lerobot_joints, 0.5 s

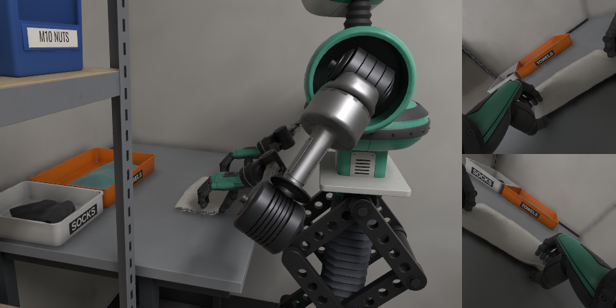R joints -12 76 -39 138 -26 -49 96, 340 -206 26, 31 12 -94, 95 4 31, 34, tips 15 22 124, 21 72 125, 4 71 125, -13 68 122, -28 73 110. L joints 34 37 -87 127 -23 -83 90, 340 5 25, 31 -12 -94, -95 3 -31, 35, tips 15 -22 124, 21 -72 125, 4 -72 125, -13 -71 122, -28 -71 109. Torso joints 308. Base. Camera 106 942 470, 20 -94 -29, -97 -22 5
{"right_j1.pos": -12.0, "right_j2.pos": 76.4, "right_j3.pos": -39.2, "right_j4.pos": 137.8, "right_j5.pos": -26.0, "right_j6.pos": -48.5, "right_j7.pos": 96.4, "right_grip.pos": 36, "right_thumb_x.pos": 14.6, "right_thumb_y.pos": 22.1, "right_thumb_z.pos": 124.2, "right_index_x.pos": 21.0, "right_index_y.pos": 72.4, "right_index_z.pos": 125.2, "right_middle_x.pos": 4.2, "right_middle_y.pos": 70.5, "right_middle_z.pos": 125.0, "right_ring_x.pos": -12.6, "right_ring_y.pos": 68.4, "right_ring_z.pos": 121.6, "right_little_x.pos": -28.0, "right_little_y.pos": 72.8, "right_little_z.pos": 109.6, "left_j1.pos": 33.5, "left_j2.pos": 37.0, "left_j3.pos": -86.9, "left_j4.pos": 127.2, "left_j5.pos": -23.2, "left_j6.pos": -82.9, "left_j7.pos": 90.5, "left_grip.pos": 37, "left_thumb_x.pos": 14.8, "left_thumb_y.pos": -21.6, "left_thumb_z.pos": 124.4, "left_index_x.pos": 20.8, "left_index_y.pos": -72.1, "left_index_z.pos": 125.2, "left_middle_x.pos": 3.9, "left_middle_y.pos": -71.6, "left_middle_z.pos": 125.3, "left_ring_x.pos": -12.5, "left_ring_y.pos": -70.7, "left_ring_z.pos": 121.7, "left_little_x.pos": -28.2, "left_little_y.pos": -70.7, "left_little_z.pos": 109.4, "t1.pos": 307.7, "forward.pos": 0.0, "left.pos": 0.0, "turn_left.pos": 0.0}

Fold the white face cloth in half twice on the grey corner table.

{"right_j1.pos": -10.6, "right_j2.pos": 80.8, "right_j3.pos": -37.8, "right_j4.pos": 140.7, "right_j5.pos": -18.4, "right_j6.pos": -48.9, "right_j7.pos": 94.9, "right_grip.pos": 36, "right_thumb_x.pos": 14.8, "right_thumb_y.pos": 21.8, "right_thumb_z.pos": 124.2, "right_index_x.pos": 21.1, "right_index_y.pos": 72.0, "right_index_z.pos": 125.5, "right_middle_x.pos": 4.2, "right_middle_y.pos": 72.0, "right_middle_z.pos": 125.0, "right_ring_x.pos": -12.4, "right_ring_y.pos": 71.5, "right_ring_z.pos": 122.0, "right_little_x.pos": -27.4, "right_little_y.pos": 74.1, "right_little_z.pos": 109.0, "left_j1.pos": 35.1, "left_j2.pos": 37.6, "left_j3.pos": -85.6, "left_j4.pos": 130.2, "left_j5.pos": -17.7, "left_j6.pos": -85.2, "left_j7.pos": 88.9, "left_grip.pos": 36, "left_thumb_x.pos": 14.9, "left_thumb_y.pos": -21.8, "left_thumb_z.pos": 124.1, "left_index_x.pos": 21.0, "left_index_y.pos": -71.6, "left_index_z.pos": 124.9, "left_middle_x.pos": 3.9, "left_middle_y.pos": -71.8, "left_middle_z.pos": 125.2, "left_ring_x.pos": -12.7, "left_ring_y.pos": -71.2, "left_ring_z.pos": 122.1, "left_little_x.pos": -27.9, "left_little_y.pos": -73.9, "left_little_z.pos": 108.9, "t1.pos": 308.2, "forward.pos": 0.0, "left.pos": 0.0, "turn_left.pos": 0.0}
